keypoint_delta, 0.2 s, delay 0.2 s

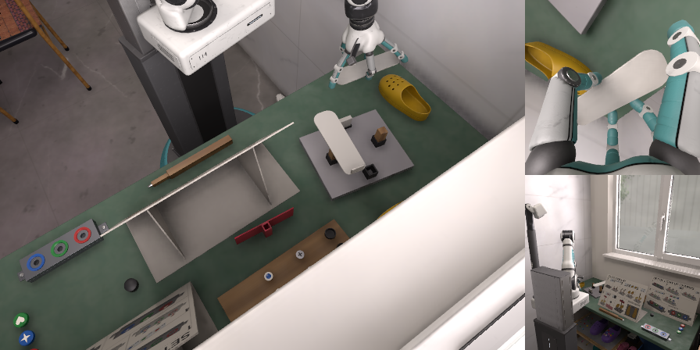R 247 782 734, 21 98 -3, -22 8 97, 61, tips 0 -39 147, 102 -33 137, 22 31 147, -22 31 147, -103 -34 137. Camera 867, -4 89 45, 100 5 0

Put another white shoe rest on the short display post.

R496476446490498499558487471t500504499i501500500m498497499r502497499l500500500
